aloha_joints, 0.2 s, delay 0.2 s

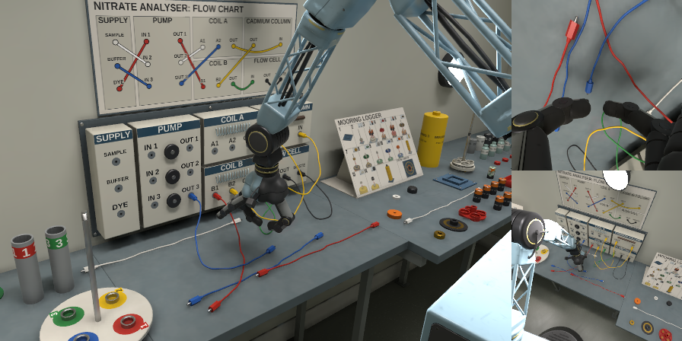R joints -4 42 -4 108 -14 24 -5, 723 -27 89, 11 -14 -98, 94 33 6, 16, tips 0 -21 158, 30 125 157, 0 19 160, -30 124 157. Torso joints 521. Base. Camera 13 701 652, 67 -65 -37, -68 -73 3
[-0.072, 0.739, -0.070, 1.889, -0.236, 0.414, -0.095, 0.11, 0.000, -0.021, 0.158, 0.030, 0.125, 0.157, 0.000, 0.019, 0.160, -0.030, 0.124, 0.157, 0.521, 0.000, 0.000, 0.000]

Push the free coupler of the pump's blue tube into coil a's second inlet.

[-0.082, 0.778, -0.086, 1.895, -0.236, 0.379, -0.073, 0.11, 0.000, -0.020, 0.158, 0.030, 0.124, 0.157, 0.000, 0.019, 0.160, -0.030, 0.124, 0.156, 0.521, 0.000, 0.000, 0.000]
